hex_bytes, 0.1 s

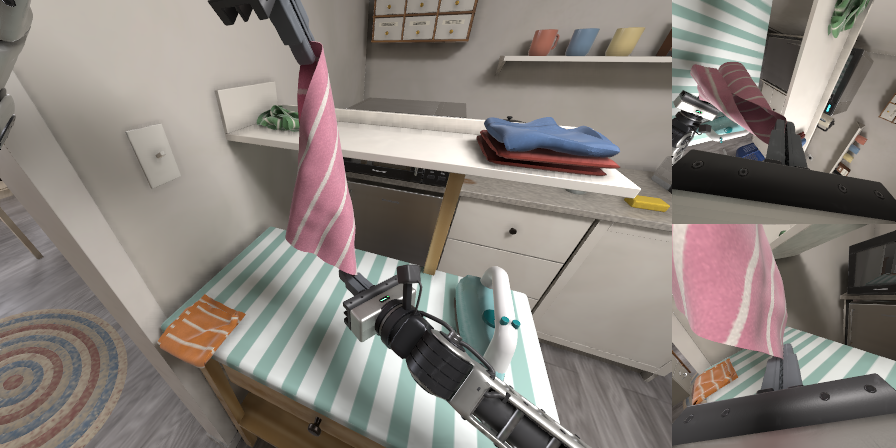R 21 349 340, -52 12 85, 85 0 52, 2. L -36 -4 346, 33 73 60, 26 -68 69, 2. Base. Head 6 34. Camera 1374, 0 56 83, 100 0 0

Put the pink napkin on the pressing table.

81A8217C38187EA7D9FFF8108018008017DF7F5FFF800800800800800
